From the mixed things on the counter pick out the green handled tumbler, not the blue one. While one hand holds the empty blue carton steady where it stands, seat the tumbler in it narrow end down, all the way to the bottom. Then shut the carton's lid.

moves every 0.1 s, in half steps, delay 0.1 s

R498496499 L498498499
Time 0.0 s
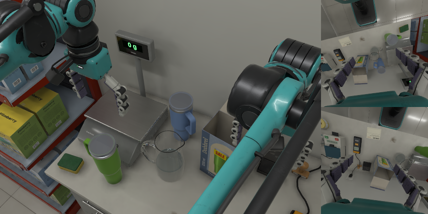C548 R549641337500600500414500552116e480582254 L456626366500600500414500551116e390579284

R498492499 L498492499
R498476499e503484503 L498476499e503482503
R498458499e503466503 L497458497e503464503
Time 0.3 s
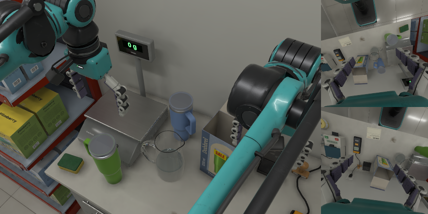C548 R549641337500600500414500552116e480581254 L456625366500600500414500551116e390579284

R497444497e503450503 L497444497e503450503
R497442497e503446503 L497444497e502446501
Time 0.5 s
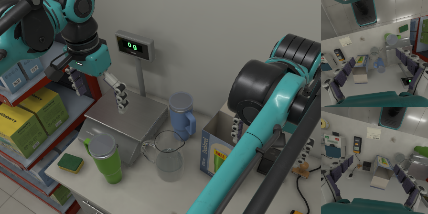C548 R549637337500600500414500552116e480577254 L456621366500600500414500551116e390575284

R497452497e502448501 L497452497e502448501
R498470499e503466503 L498470499e502464501
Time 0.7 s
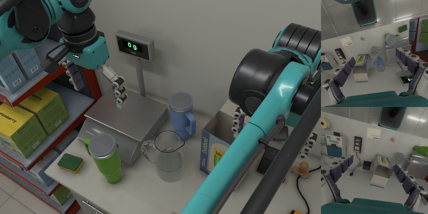C548 R548632337500600500414500552116e480573254 L456617366500600500414500552116e390570284

hold
hold
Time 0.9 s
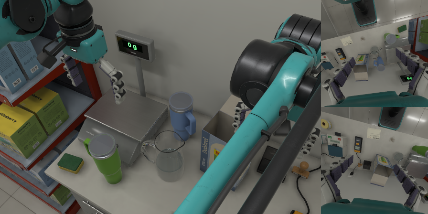C548 R548630337500600500414500552116e480571254 L456615366500600500414500552116e390568284

hold
hold
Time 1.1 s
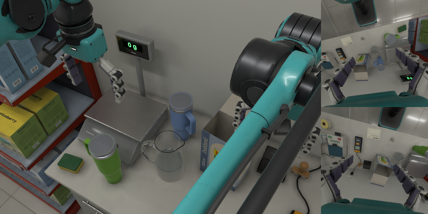C548 R549630337500600500414500552116e480570254 L456614366500600500414500552116e390568284

hold
R496500499502504501500 L492506502500494500500
R493508504503510505500 L486518510500488500493
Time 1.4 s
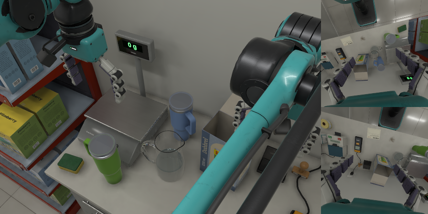C548 R548630337500600500414500552116e480570254 L456614366500600500414500552116e390568284

R490520511504518509500 L474536521498476499500
R486532516506526515500 L465554532498466499487
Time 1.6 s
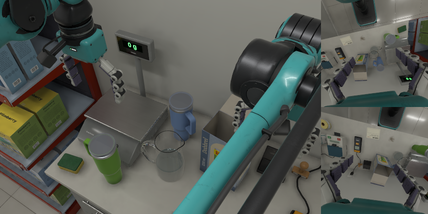C548 R548631337499600501415499553116e480570254 L456616366500600500413500549116e390568283

R481540522509532518500 L457566540496458499500
R479544524509536520500 L452574546496454499494
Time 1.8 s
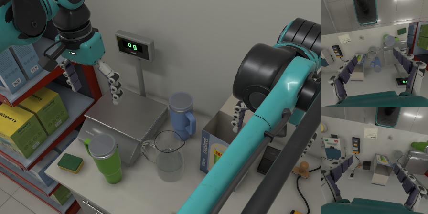C548 R547633338495600502419495559116e481571255 L453620369500600499409501541103e390568283

R479546524510538522500 L450576546496452499500
R479546524508540525500 L450578546496452499495
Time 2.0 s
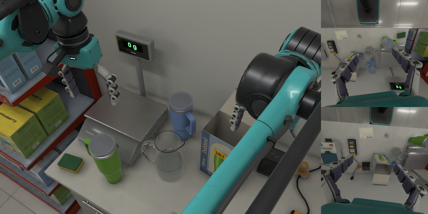C548 R545638341489599507428487569116e482571256 L448628374501600497403502525097e391568285

R481548523508540525500 L450578546496452499500
R482548525508538525500 L450578548496452499494
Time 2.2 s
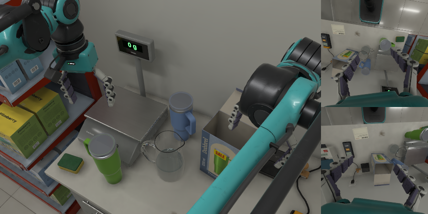C548 R544642343484598510436482574116e483571256 L445633377502600496401503515092e391568286

R484548527507538525500 L450578548496452501500
R484546527507536527500 L450576548496452501495
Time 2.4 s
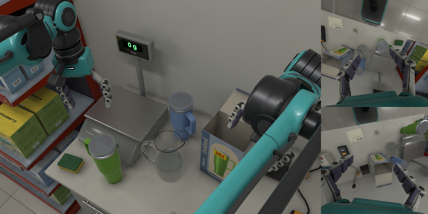C548 R542647346477596516449475582116e485572258 L440642382504600495400503497086e393568290

R486546524505536528500 L450576546496452501500
R486548524505536528500 L452578546498452499494
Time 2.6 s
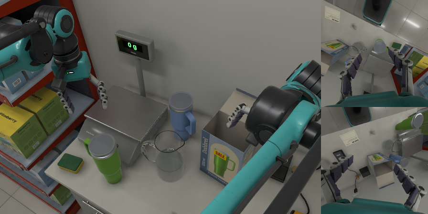C548 R541651348472594520460470587116e487573259 L436649386504600494402503483080e394568293

R486548524503536528500 L452578546498452499500
R488548524501536529500 L452578546498452499495
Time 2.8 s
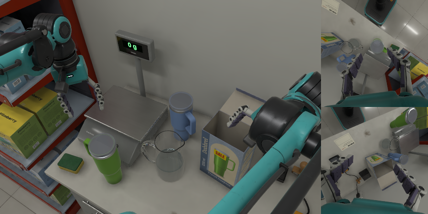C548 R540656351467591524472466590116e489574261 L432656390506600493405503469074e395569297

R490548523502534531500 L453580543496452501500
R491548523502534531500 L455582543496452501494
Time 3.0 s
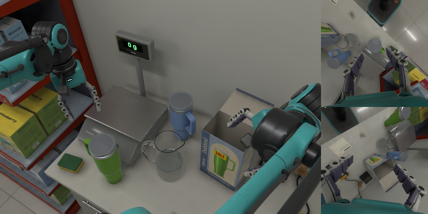C548 R539659352463589527482464592116e490575262 L429661393507600493409503459069e395569299

R491546523502532531500 L459584540496452499500
R493542520501530529500 L460586537496452499494
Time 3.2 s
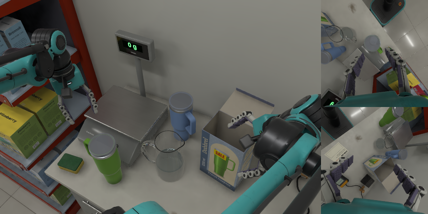C548 R539664354458585532495463593116e493576264 L426668397508599493416502447062e396571305

R493532514500522523500 L461588535496452499500
R496522509500516516500 L467590531496452501497
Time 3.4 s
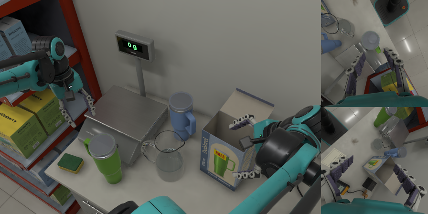C548 R538668357454581536506463592116e496578266 L422676401509599492424502435056e396572310

R497512505 L471592524498458501500
R498504501 L480592518498464501500
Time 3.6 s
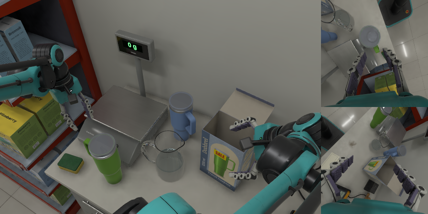C548 R538670358452579539514463592116e498579267 L420684404511599492434501425053e396574316

L486578510498476501500
L493558504500486500500
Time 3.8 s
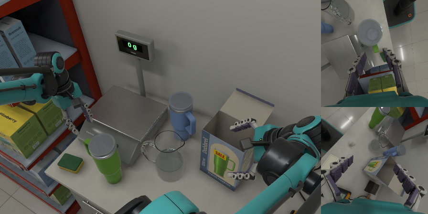C548 R538671358451578539516463592116e499579267 L417694406511599493445500417053e396578324

L496532501500494500500
hold
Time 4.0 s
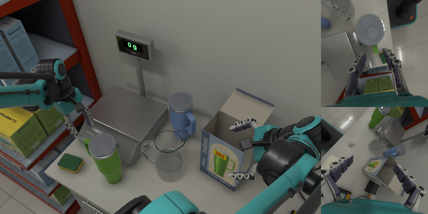C548 R538671358451578539516463592116e499579267 L417698406512599493448500415053e397579326

hold
hold
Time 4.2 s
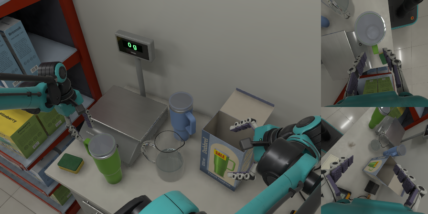C548 R538671358451578539516463592116e498579267 L417700407512599493448500414053e397580327

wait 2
R499496496 L499496496
R499494496 L499494496
hold
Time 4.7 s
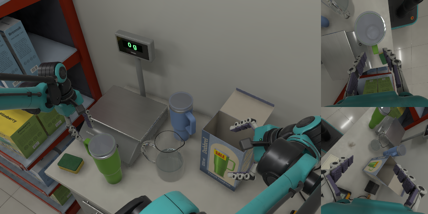C548 R538671358451578539516463592116e498579267 L417700407512599493448500414053e397580327

hold
hold
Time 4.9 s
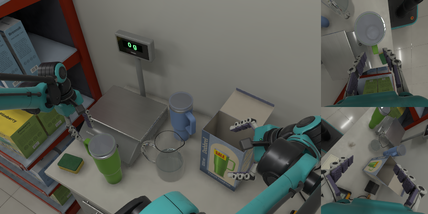C548 R538671358451578539516463592116e498579267 L417700406512599493448500414053e397579327

hold
L501504496
L502514493500498500500
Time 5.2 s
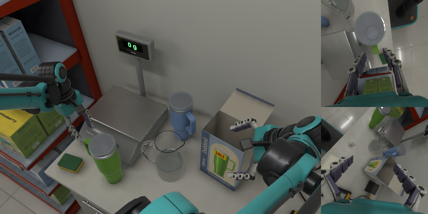C548 R538671358451578539516463592116e498579267 L417700406512599493448500414053e397579327

L504530493
L508546492499498498500
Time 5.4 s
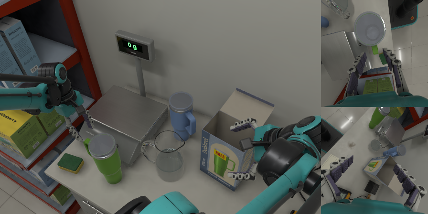C548 R538671358451578539516463592116e498579267 L417701406512599493448500414053e397580327

L510560491499498498500
L510568491
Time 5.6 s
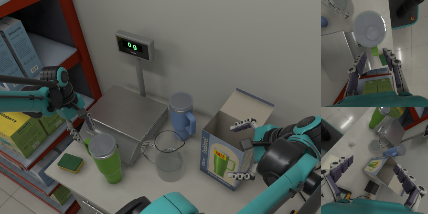C548 R538671358451578539516463592116e498579267 L417704406512599493449500414053e397581329

L508566492500498500500
L506560492
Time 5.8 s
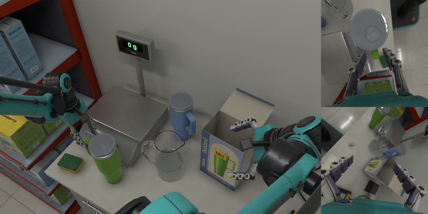C548 R538671358451578539516463592116e498579267 L418710405513599493450500414053e398583333

L504544493
L503528495
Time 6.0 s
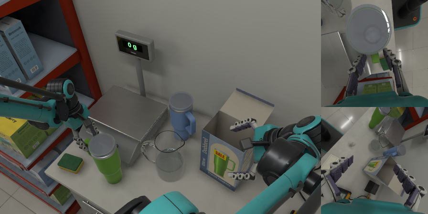C548 R538671358451578539516463592116e498579267 L419716405513599493450500413053e399586336

hold
hold
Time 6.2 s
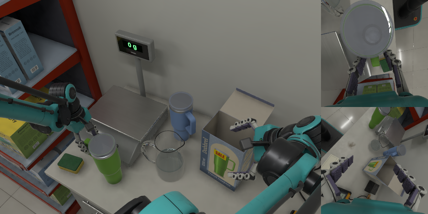C548 R538671358451578539516463592116e498579267 L420720404512599493450500413053e400588339

hold
L499496498500500500460
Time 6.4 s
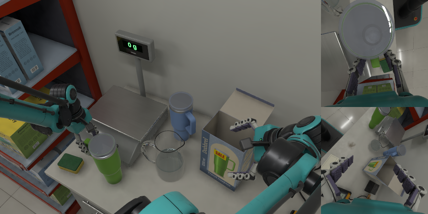C548 R538671358451578539516463592116e498579267 L420720404512599493450500413053e400588339

L499496498500500500460
L499498498500500500460
